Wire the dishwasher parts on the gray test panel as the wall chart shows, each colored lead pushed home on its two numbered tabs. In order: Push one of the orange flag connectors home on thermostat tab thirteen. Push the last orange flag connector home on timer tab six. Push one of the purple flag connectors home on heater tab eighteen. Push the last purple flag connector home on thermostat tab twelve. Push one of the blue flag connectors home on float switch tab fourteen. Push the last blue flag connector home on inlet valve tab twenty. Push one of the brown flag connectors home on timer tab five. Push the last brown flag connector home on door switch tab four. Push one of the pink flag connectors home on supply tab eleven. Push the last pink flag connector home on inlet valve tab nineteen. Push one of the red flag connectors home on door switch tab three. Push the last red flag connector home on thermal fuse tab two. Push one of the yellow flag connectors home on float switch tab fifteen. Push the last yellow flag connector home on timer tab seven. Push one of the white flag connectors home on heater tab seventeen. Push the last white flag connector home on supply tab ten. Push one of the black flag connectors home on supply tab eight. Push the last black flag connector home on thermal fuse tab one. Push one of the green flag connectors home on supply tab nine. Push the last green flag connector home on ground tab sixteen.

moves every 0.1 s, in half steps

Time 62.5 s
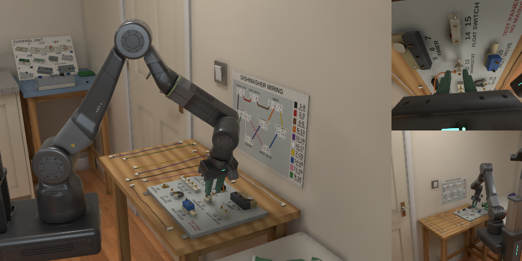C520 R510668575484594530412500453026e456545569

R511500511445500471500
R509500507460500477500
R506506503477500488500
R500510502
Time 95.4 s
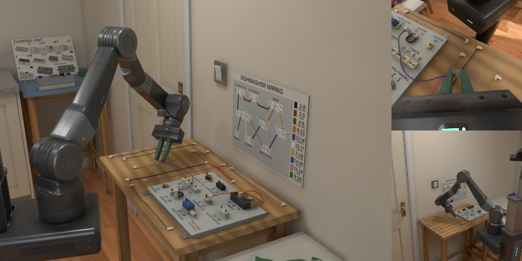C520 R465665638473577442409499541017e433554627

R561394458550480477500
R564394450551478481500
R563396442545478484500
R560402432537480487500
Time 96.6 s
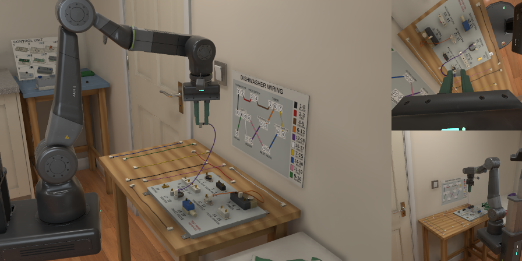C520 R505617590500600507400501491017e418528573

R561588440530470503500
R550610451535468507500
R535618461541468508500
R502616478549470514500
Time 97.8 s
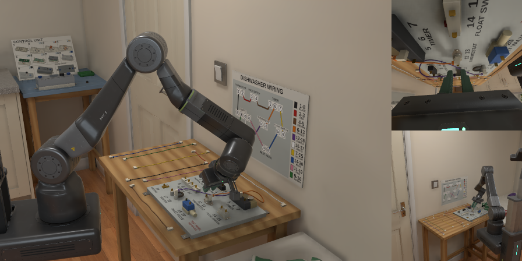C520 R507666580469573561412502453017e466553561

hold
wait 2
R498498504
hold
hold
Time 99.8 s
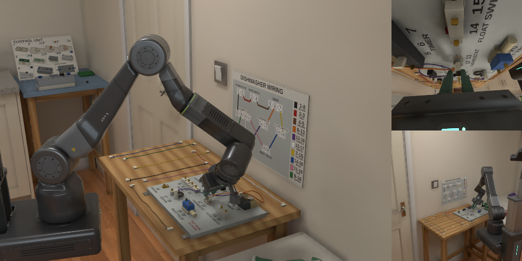C520 R508670580469573561412503452026e468555561

hold
R498498500496502498500
R496492500483502491500
R496488502468500483500
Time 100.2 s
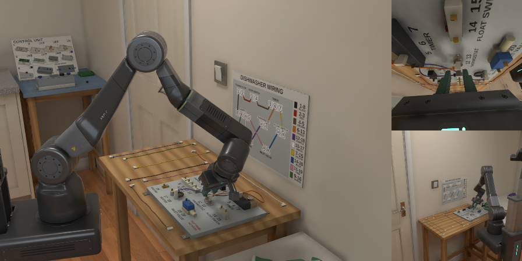C520 R507670580473579555412503452026e465553562

R494486505456500478500
R496486504452502476500
R505492508448502475500
R511498511446502475500
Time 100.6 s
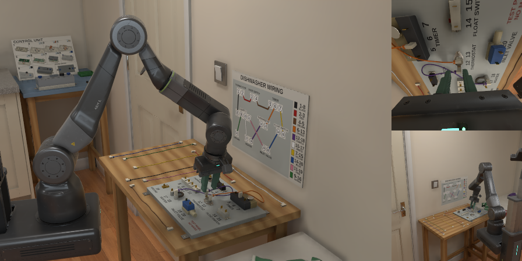C520 R508668581489597522412501453026e452543573

R511500513452502478500
R509502509464500483500
R504506504481500490500
R500510500
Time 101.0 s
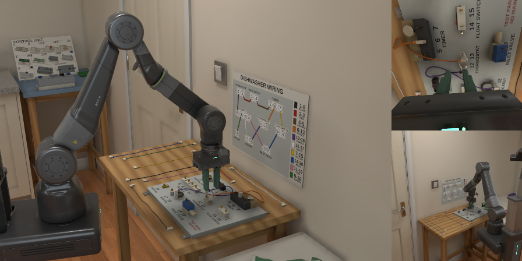C520 R510669583500600500412500453026e448541581

R498512498
R498514498
R498518500
R498520500
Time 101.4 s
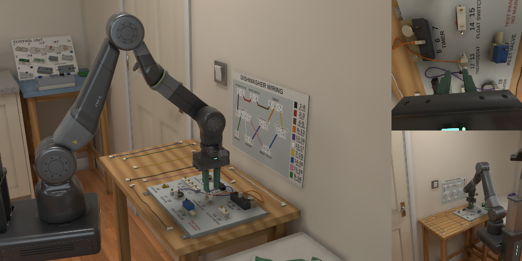C520 R510670583500600500412500453026e448541582

R498518498
R498514498
hold
hold
R496490500
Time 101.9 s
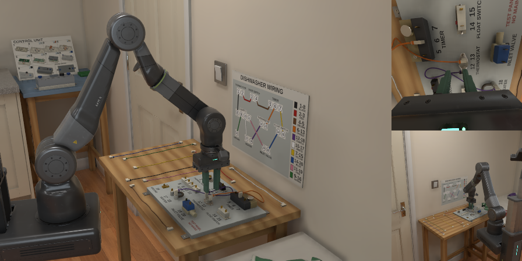C520 R510670583500600500412500453026e449542582

R492472505500504500500
R479466516496518496500
R467474531493532495500
R455486540492540497500
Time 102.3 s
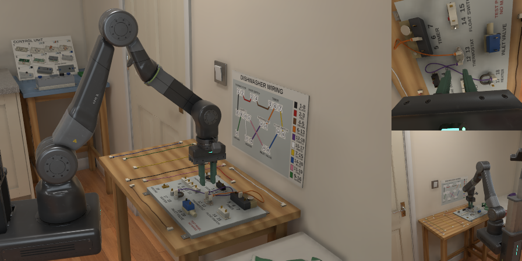C520 R506665586501600497406500465026e442538583

R452494544490544497500
R448498547488546499500
R446498549488548499500
R444498551486552501500
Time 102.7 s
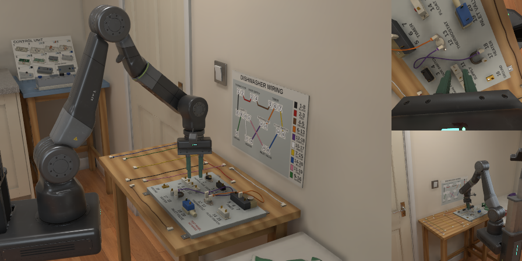C520 R495664597500599488400500498026e436536589

R441498555486556501500
R437500560486560503500
R431500562485562507500
R429498564485566509500
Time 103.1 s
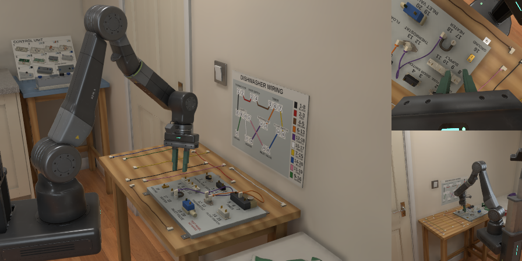C520 R482664610490597478409500541026e432537597

R428498567487568511500
R426498567487568513500
R426500569489570515500
R426500569491570517500
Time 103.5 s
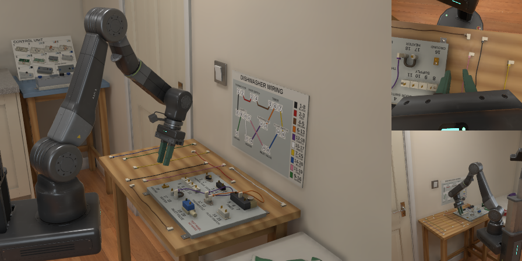C520 R468664623473594477436501576026e430540605

R428500569493570517500
R428500569496570518500
R426502569498570520500
R426504567502570520500
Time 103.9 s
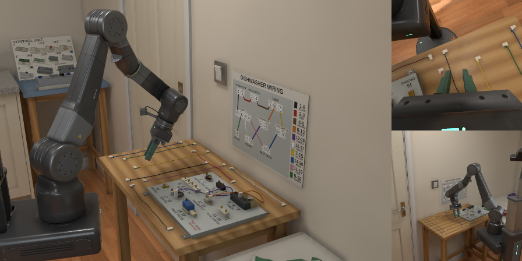C520 R452664638454588491482501598026e430541609

R428504569504570520500
R428504569506570518500
R428506569508570517500
R428508569510570517500
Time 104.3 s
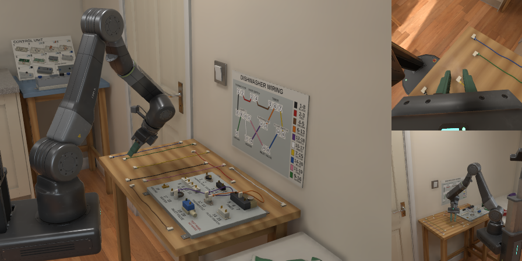C520 R434666655445580523539500592026e426540609

R430510568514570517500
R430510566515568513500
R437512560513562511500
R450516549511550509500
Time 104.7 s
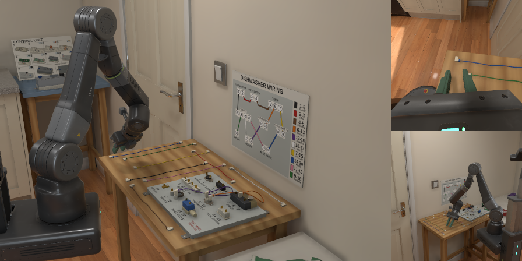C520 R418669669456572554578500563026e421539611

R465522539508536505500
R480528528506520501500
R489530517
R497520506
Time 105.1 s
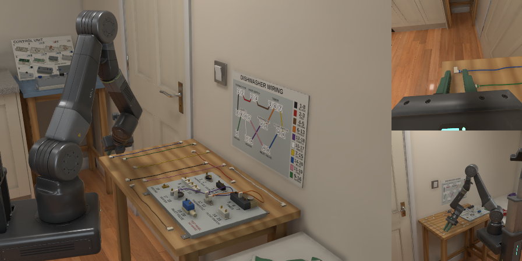C520 R412675676465568564587500548026e421543618

hold
R502498498
hold
hold
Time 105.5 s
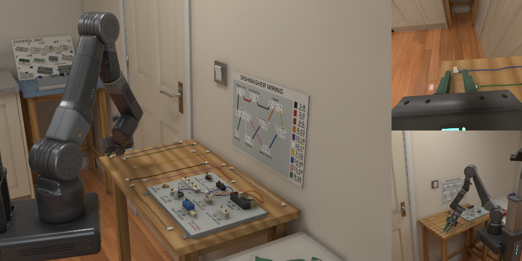C520 R413675676465568564587500549026e422544618

hold
hold
R502500496
hold
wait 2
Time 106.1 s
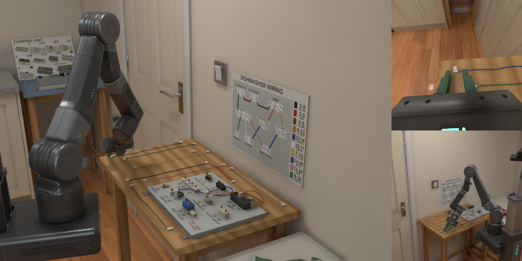C520 R413676676465568564587500549026e422544619

R494504505
R491512511
R493514513
R495510508
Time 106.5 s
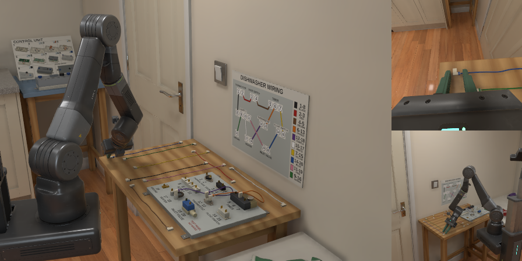C520 R412678678465568564587500548026e423546621

R494506505
R496504502
hold
hold
R498498498500500502474
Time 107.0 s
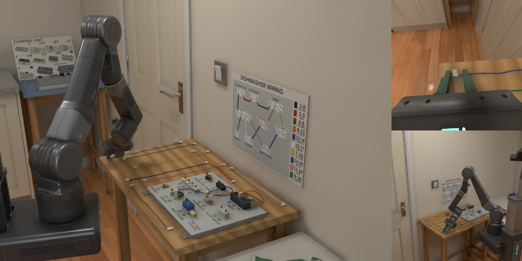C520 R411679679465568564587500549026e423547623

hold
hold
hold
hold
hold
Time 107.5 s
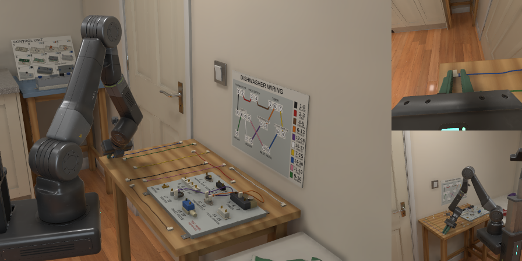C520 R411679679464568564587501549017e423547623

R504476502
R510452503500498498500
R516440505496498496500
R521438506492496495500
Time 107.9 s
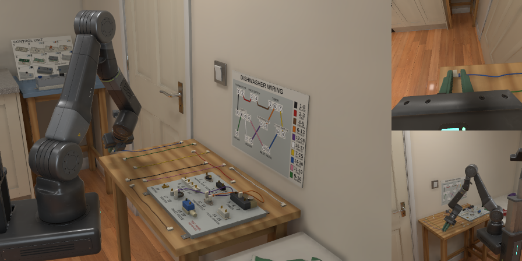C520 R413671680464569563587500549017e418541616

R525440508485494491500
R529442509481492488500
R535438511477492486500
R543434512474490482500
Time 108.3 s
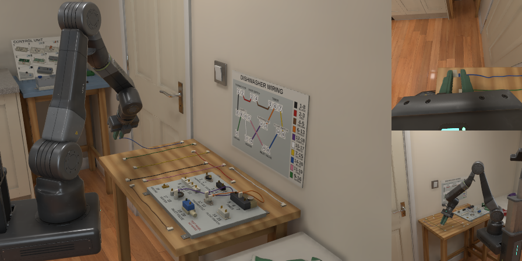C520 R419658682466579551584501554017e410534606

R551424514470486477500
R558412517463484473500
R566400518459482468500
R572394520459482464500
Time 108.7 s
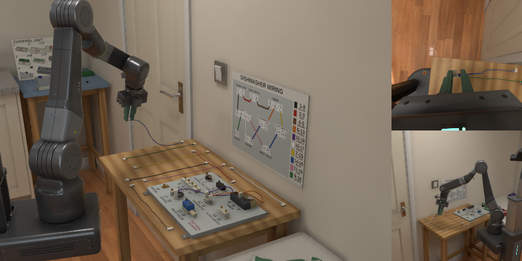C520 R432639686479595525577500564017e406533603

R572390520459482464500
R574390516460480461500
R577394507462478459500
R580398491464476459500
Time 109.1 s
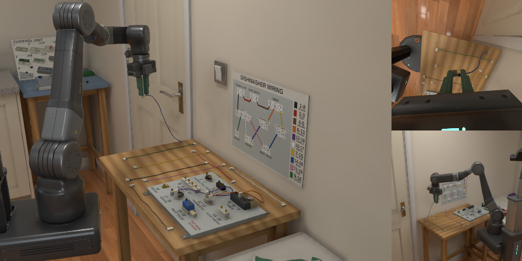C520 R448615690507600495567499574017e406536611

R581412461469476463500
R580430431475474468500
R576454405482476478500
R566478388489478485500
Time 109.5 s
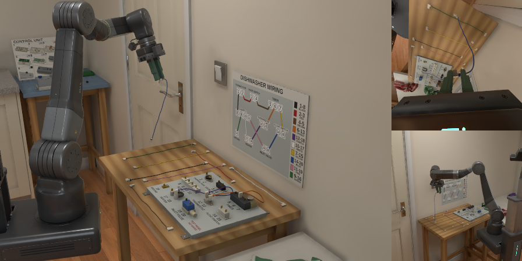C520 R465600677531593481553499585017e406534606

R559494378493478489500
R555500375495478492500
R553502375495480494500
R553502375495482494500
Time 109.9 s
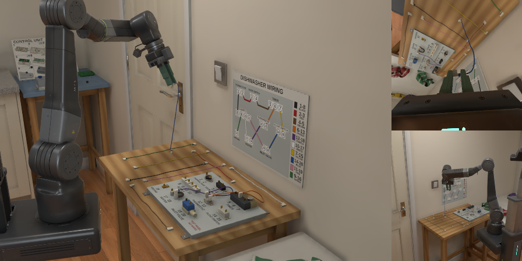C520 R478599651540590484539499592017e403528586

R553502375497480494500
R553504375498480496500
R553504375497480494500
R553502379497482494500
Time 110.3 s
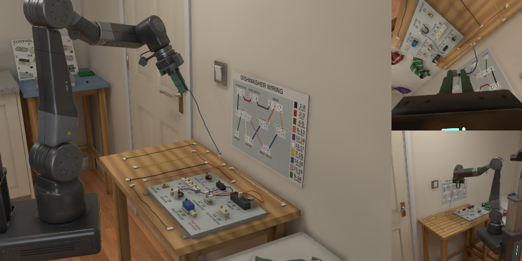C520 R490599624546588489525499597017e398525571

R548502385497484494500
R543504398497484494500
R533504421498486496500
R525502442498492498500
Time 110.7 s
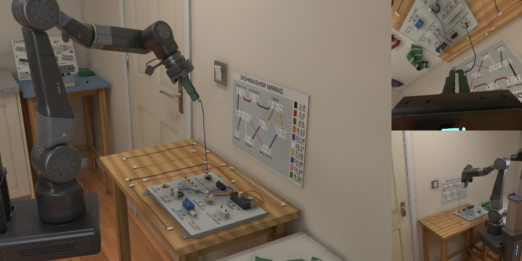C520 R500599603551586494514499599000e392525564

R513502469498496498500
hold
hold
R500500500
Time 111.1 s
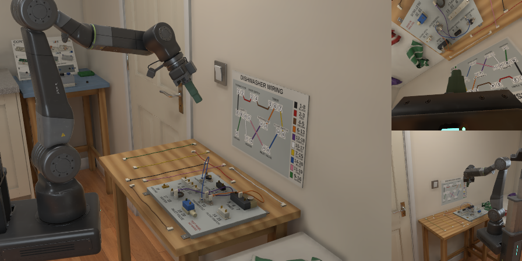C520 R501600599551586494512500599000e392525564

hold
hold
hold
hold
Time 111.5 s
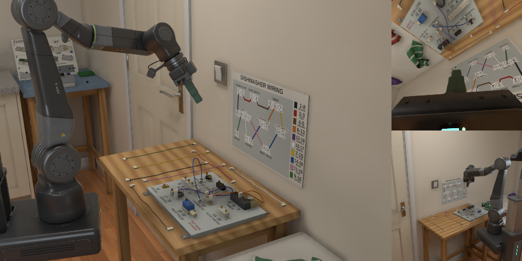C520 R501600599551586494512500599000e392525564

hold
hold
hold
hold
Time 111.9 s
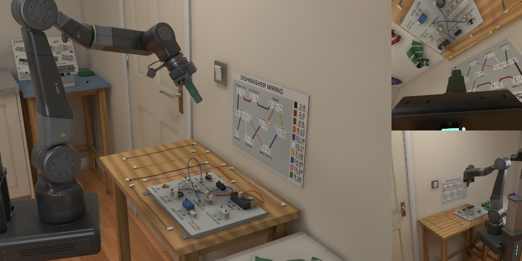C520 R501600599551586494512500599000e392525564

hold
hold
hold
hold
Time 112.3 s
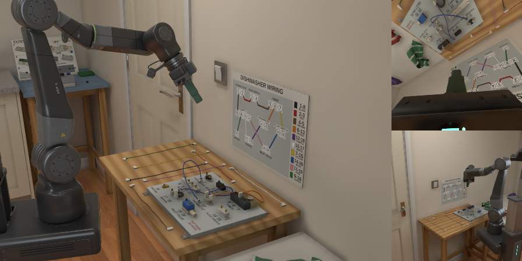C520 R501600599551586494512500599000e392525564

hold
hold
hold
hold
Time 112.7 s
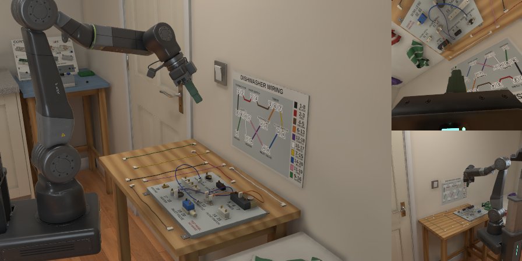C520 R501600599551586494512500599000e392525564

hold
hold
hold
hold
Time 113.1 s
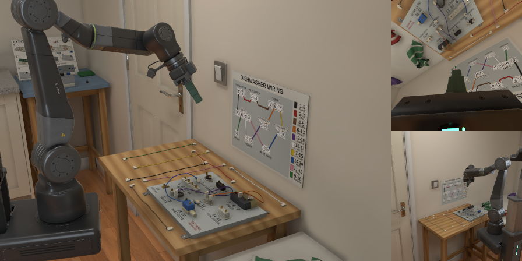C520 R501600599551586494512500599000e392525564

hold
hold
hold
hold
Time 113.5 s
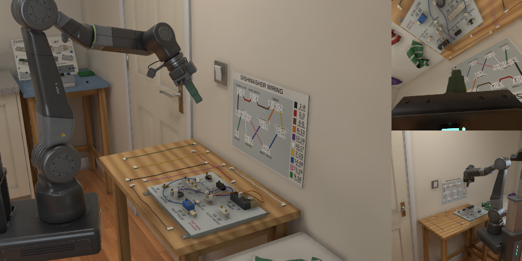C520 R501600599551586494512500599000e392525564

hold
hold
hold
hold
